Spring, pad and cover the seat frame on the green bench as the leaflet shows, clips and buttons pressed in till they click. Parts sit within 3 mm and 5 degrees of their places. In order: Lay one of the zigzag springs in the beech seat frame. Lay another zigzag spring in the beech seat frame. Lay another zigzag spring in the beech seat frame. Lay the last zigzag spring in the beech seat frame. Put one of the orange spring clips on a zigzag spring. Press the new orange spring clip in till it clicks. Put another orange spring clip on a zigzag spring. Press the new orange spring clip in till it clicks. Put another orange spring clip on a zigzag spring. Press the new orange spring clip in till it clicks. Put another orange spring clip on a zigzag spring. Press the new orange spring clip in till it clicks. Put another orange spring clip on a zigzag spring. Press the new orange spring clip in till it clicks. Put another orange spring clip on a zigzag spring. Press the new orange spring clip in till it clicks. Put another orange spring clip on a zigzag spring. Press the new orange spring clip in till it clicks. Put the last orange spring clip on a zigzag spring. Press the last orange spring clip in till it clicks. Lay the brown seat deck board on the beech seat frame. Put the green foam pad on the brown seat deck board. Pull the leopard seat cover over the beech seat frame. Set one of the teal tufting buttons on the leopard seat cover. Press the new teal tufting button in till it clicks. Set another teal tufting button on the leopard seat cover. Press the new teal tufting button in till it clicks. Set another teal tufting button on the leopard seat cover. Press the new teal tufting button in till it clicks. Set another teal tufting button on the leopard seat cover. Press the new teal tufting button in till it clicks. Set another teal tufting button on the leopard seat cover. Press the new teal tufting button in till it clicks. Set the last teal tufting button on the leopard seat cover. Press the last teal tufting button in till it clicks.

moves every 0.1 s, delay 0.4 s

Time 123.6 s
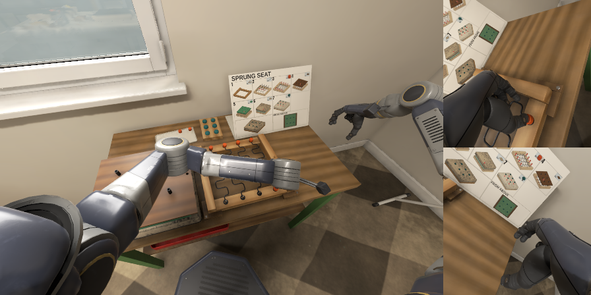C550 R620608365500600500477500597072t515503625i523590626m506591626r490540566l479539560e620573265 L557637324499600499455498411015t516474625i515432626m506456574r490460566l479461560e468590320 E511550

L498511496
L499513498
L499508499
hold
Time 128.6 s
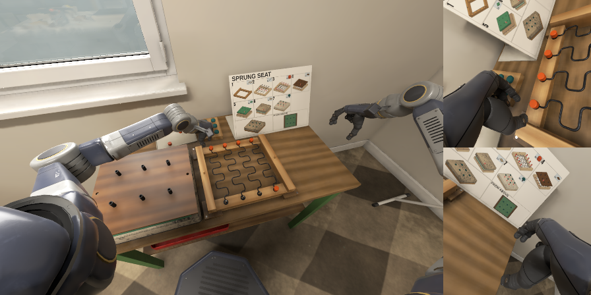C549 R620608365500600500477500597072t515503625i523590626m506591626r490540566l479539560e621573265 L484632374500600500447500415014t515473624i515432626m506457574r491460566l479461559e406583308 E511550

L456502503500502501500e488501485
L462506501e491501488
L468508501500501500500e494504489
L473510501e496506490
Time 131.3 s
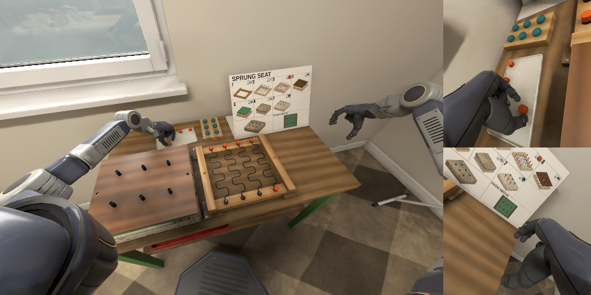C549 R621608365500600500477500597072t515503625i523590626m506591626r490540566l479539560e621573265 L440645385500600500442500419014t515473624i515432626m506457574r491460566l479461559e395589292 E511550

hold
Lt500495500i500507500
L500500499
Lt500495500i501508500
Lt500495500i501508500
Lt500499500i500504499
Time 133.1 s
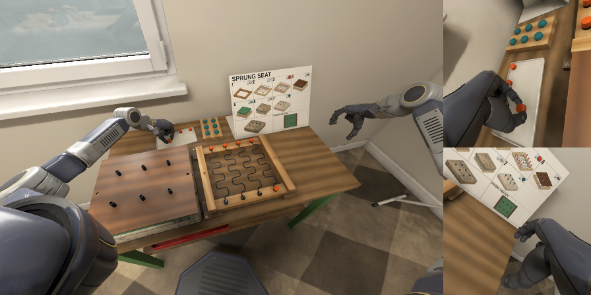C549 R621608365500600500477500597072t515503625i523590626m506591626r490540566l479539560e621573265 L442640385499600500442500418005t515469624i516441625m506456569r490460560l479460555e394586293 E511550

L549498489500497499500m500499497r500499498l500499498e517499519
L546500481500498499500e514502514
L542500472500498500500e512505510
L539499466500497500500e511506508
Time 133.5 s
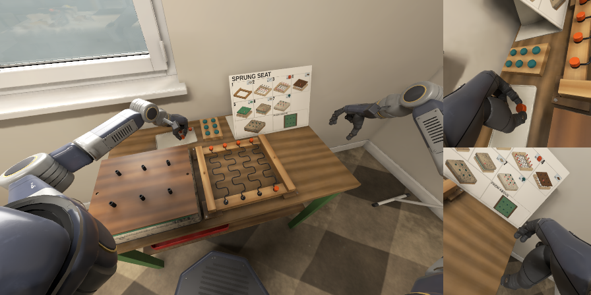C549 R621608365500600500477500597072t515503625i523590626m506591626r490540566l479539560e621573265 L461633383499600500445499417005t515469624i516441625m506456566r490459558l478459552e398582301 E511550

L537499463500497500500e512507508
L537500462500497500500e514508509
L537500462e519509511
L537500462500498500500e523509513
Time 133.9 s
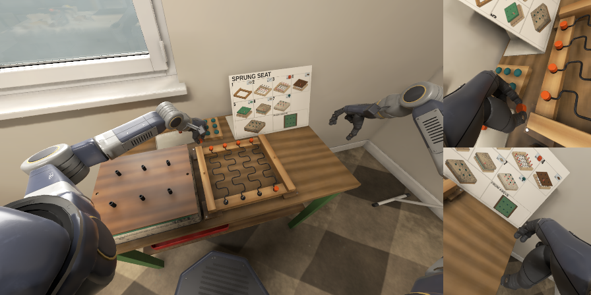C550 R620608365500600500477500597072t515503625i523590626m506591626r490540566l479539560e621573265 L480633376499600500447500415006t515469624i516441625m506455563r490458556l478458551e404582307 E511550

L537501462499497500500e528509515
L537500462499497500500e533508516
L537500461500498500500e536508515
L537499462500498500500e540508514
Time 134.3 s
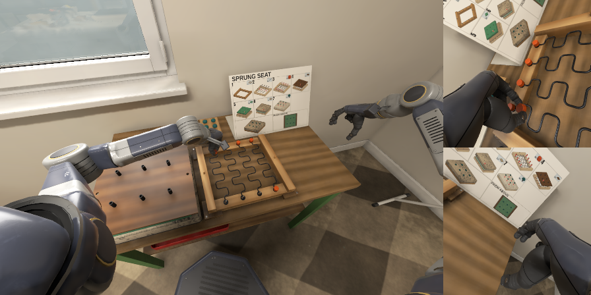C549 R620608365500600500477500597072t515503625i523590626m506591626r490540566l479539560e621573265 L497633360499600500451500413006t515469624i516441625m506455563r490458556l478458551e410586311 E511550

L537500462500497500500e544509512
L536500463e547507510
L534501464500498500500e546505507
L529505469e540505502
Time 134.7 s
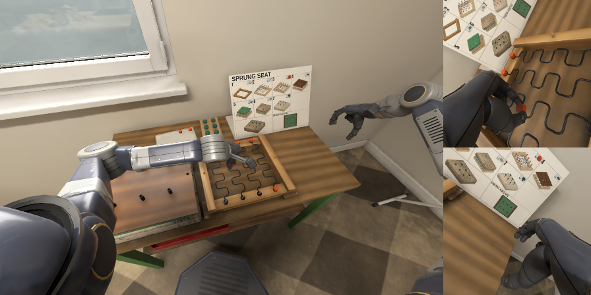C549 R620608365500600500477500597072t515503625i523590626m506591626r490540566l479539560e621573265 L515633341499600500455500411006t515469624i516441625m506455563r490458556l478458551e424590317 E511550

L523508476500499499500e531506498
L514509485500499499500
L506509491
L502506496500500500500
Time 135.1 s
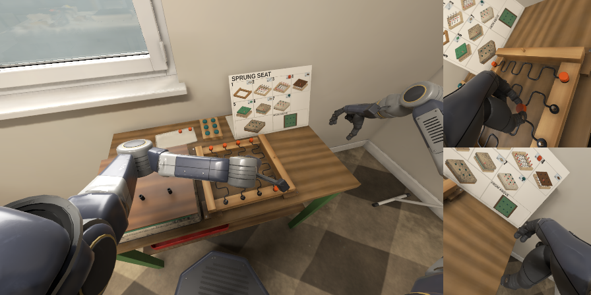C549 R620608365500600500477500597072t515503625i523590626m506591626r490540566l479539560e621573265 L531633324499600500458500409006t515469624i516441625m506455563r490458556l478458551e445592321 E511550

hold
hold
hold
Lt503488497i501510497r499499500
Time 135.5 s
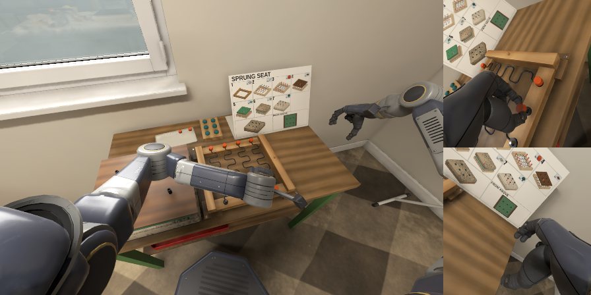C549 R620608365500600500477500597072t515503625i523590626m506591626r490540566l479539560e620573265 L538637317500600500459500409006t515469624i516441625m506455563r490458556l478458551e454595320 E511550

hold
L498499500
hold
hold
hold
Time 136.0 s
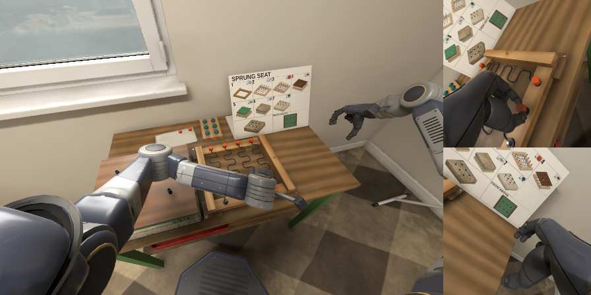C549 R620608365500600500477500597072t515503625i523590626m506591626r490540566l479539560e621573265 L539638316499600500459500409005t515468624i516441626m506455563r490458556l478458551e455596320 E511550

L498499499
hold
L498501499t500489496
L499503499
L499504499
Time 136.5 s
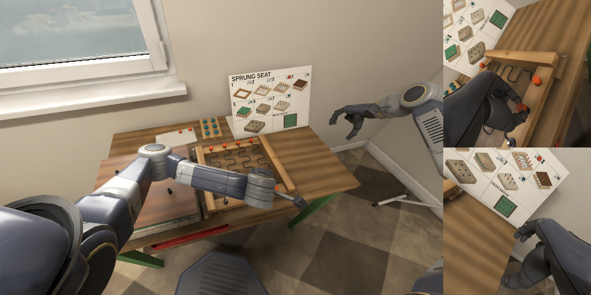C549 R620608365500600500477500597072t515503625i523590626m506591626r490540566l479539560e621573265 L539638316500600500459500409005t517468624i516441626m506455563r490457556l478458551e454595320 E511550

L499504499
L499503500
L499503500
hold
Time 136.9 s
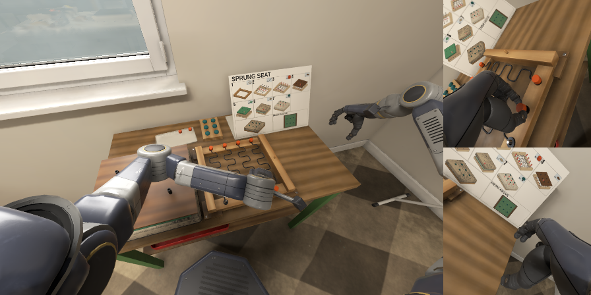C549 R620608365500600500477500597072t515503625i523590626m506591626r490540566l479539560e621573265 L538639316500600500459500409005t516468624i516440626m506455563r490457556l478458551e454596320 E511550

hold
hold
L499501499t500495499i501506498
Lt499500500i500501500
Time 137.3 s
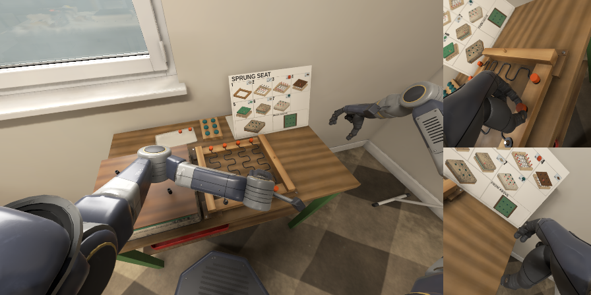C549 R620608365500600500477500597072t515503625i523590626m506591626r490540566l479539560e621573265 L538640316499600500459500409005t516468624i516440626m506455563r490457556l478458551e454597319 E511550

Lt500501500i500498500
L498500499t500502500i499497500
L498499499t500503500i499496500
L499497499t500506500i499493500m500500502r500501502l500501501
L500493499t500504500i500495499m500503504r501503503l501503503
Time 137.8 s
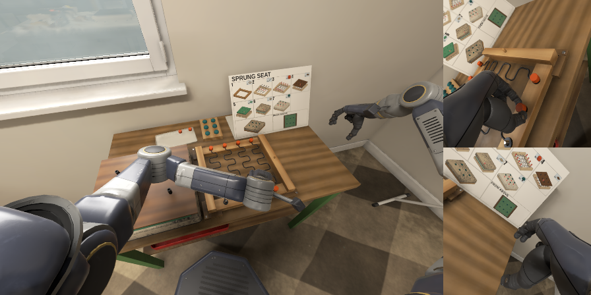C549 R620608365500600500477500597072t515503625i523590626m506591626r490540566l479539560e621573265 L538640316500600500459500409007t516469624i515440626m506455563r490457556l478458551e454597319 E511550

L500490499t500501500m500500505r500502506l500502504
L501489502m500502505r500501504l500500505
L502490505m500500507r500500503l501500505e502493504
L503494508r500500502l501501504e501493504
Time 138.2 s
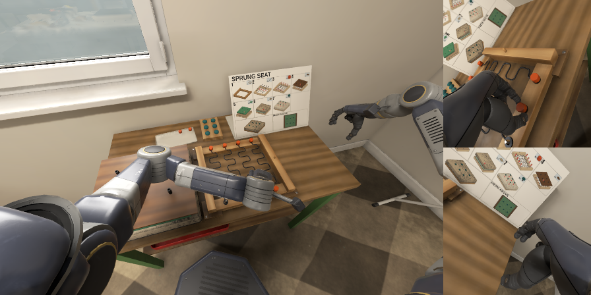C549 R620608365500600500477500597072t515503625i523590626m506591626r490540566l479539560e621573265 L538640316499600500459500409014t516473624i515434626m506455564r490458557l478459551e454597319 E511550

L503497510r500500502l501501503e500495503
L502500507m500499502r500500502
L500503504r500500502
L500507501r500500502
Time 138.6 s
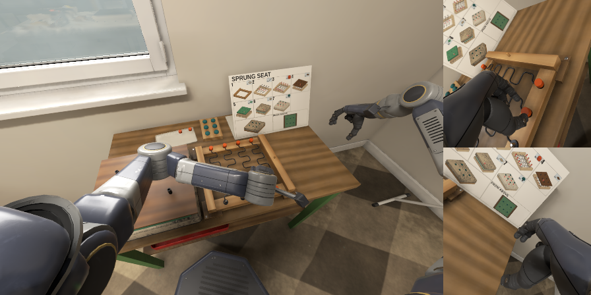C549 R620608365500600500477500597072t515503625i523590626m506591626r490540566l479539560e621573265 L539636318500600500459500409014t516473624i515432625m506457571r490460562l478460557e455595320 E511550

L499510499
L499511499
L498516499t500501501
L498519500t500501501
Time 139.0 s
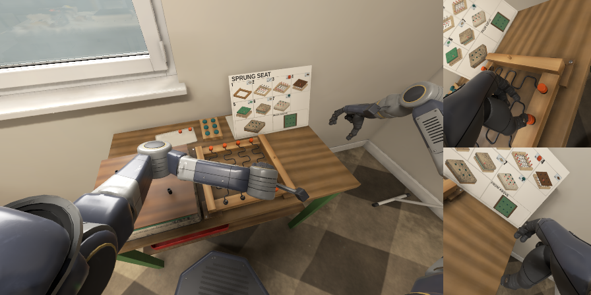C549 R620608365500600500477500597072t515503625i523590626m506591626r490540566l479539560e621573265 L540636321499600500459500409014t516473624i515432625m507456574r490460565l479461559e455594321 E511550

L498522501
Lt501502502
L497521500t501502502
L497513500
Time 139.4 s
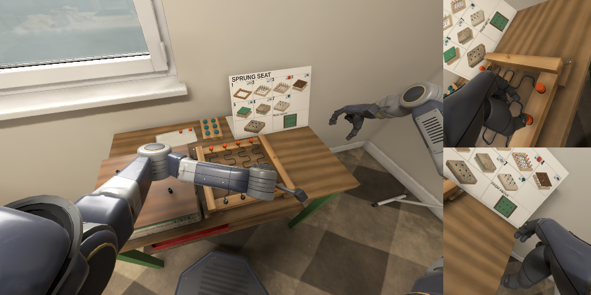C549 R621608365500600500477500597072t515503625i523590626m506591626r490540566l479539560e621573266 L541638322501600500459500409013t515472623i515432625m507456574r490460566l479461560e455595321 E511550

L497505500502499501500t502503503e501499501
L497498499
L497493496
L496493491
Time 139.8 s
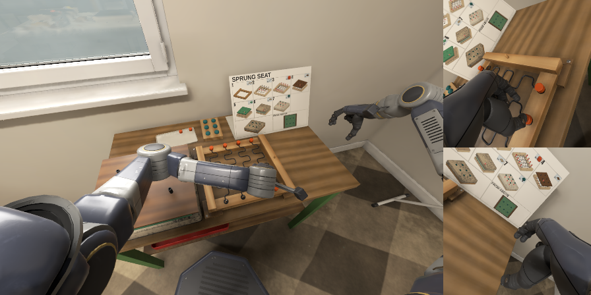C549 R621608366500600500477500597072t515503625i523590626m506591626r490540566l479539560e621573267 L541638322500600498459499409013t514472623i515432625m507456574r490460566l479461560e455595321 E511550

L494495488t499499499
L494501489
L496505492
L498510496
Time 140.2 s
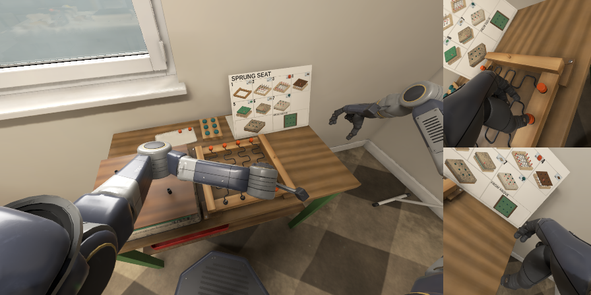C550 R620608365500600500477500597072t515503625i523590626m506591626r490540566l479539560e620573265 L540636320500600499460499409016t516475626i515432625m507456574r490460566l479461560e455594320 E511550

L499513498
L499509499
hold
hold
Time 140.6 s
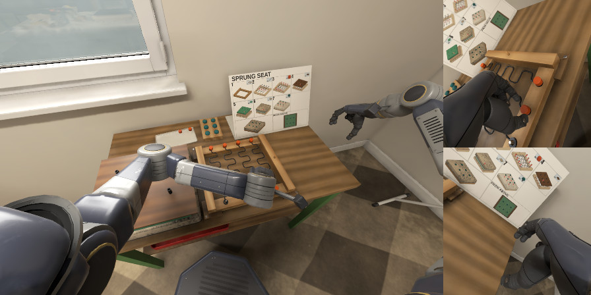C549 R620608365500600500477500597072t515503625i523590626m506591626r490540566l479539560e621573265 L538637316500600500459500409015t515474625i515432625m507456574r490460566l479461560e454595320 E511550

hold
Lt500493499i500503500
hold
Li500504500
Lt500496500i500504500
Lt500502500i500504500
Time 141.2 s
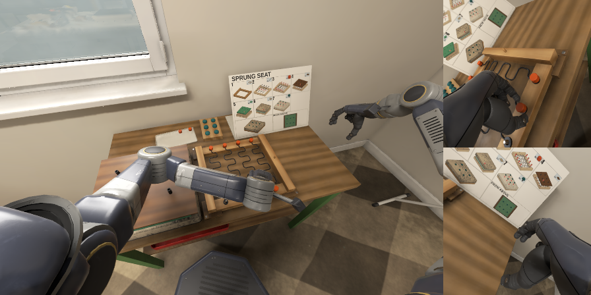C549 R620608365500600500477500597072t515503625i523590626m506591626r490540566l479539560e621573265 L538640316500600500460500409015t515474625i515432625m507456574r490460566l479461560e454597319 E511550

Lt500502500i500504500
Li500504500
Lt500496499i500502499
Lt501491498i501506498m500500498r500500498l500500498
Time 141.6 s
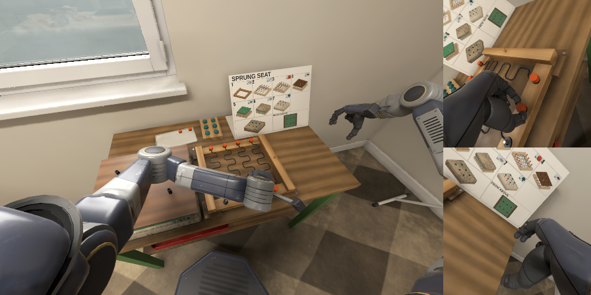C549 R620608365500600500477500597072t515503625i523590626m506591626r490540566l479539560e621573265 L538640316500600500460500409007t515468624i515436625m507456574r490460566l479461560e454597319 E511550

Lt501491498m500500497r500500497
L499499499i501506498m500500497r500500497l501500497
L499498500t500493498i501507498m500500497r500500497e500496502
L499497500m500500497r500500497l501499497
L499496499t500492498m500500497r500500497
Li501507498m500500497r500500497l500500498
